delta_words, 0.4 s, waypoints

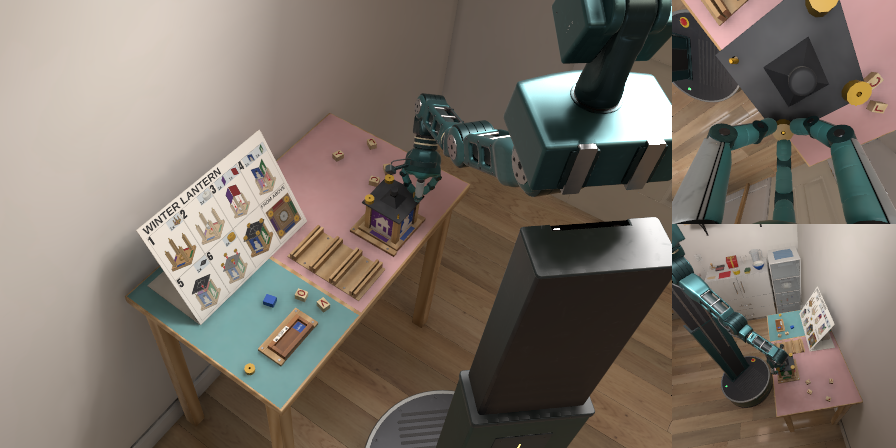R 233 1331 1188, 0 100 1, 15 -1 99, 19, tips 0 -19 151, 15 9 151, -15 9 151. Base. Camera 1469, 1 78 63, 100 -1 0

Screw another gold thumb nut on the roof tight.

R down 1 near 1 cw 53 tipleft 1 close 15t500516492i481489489m520488487 B500500500
